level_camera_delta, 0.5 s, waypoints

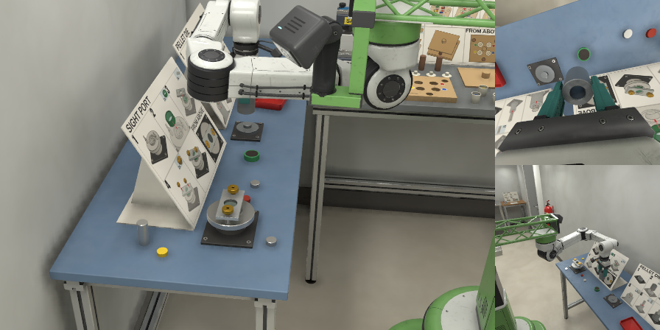R -1 702 1511, 0 100 0, -19 0 -98, 49. Base. Camera 886, 0 52 85, 100 0 0

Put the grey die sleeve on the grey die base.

R512547609500500500490 B500501500
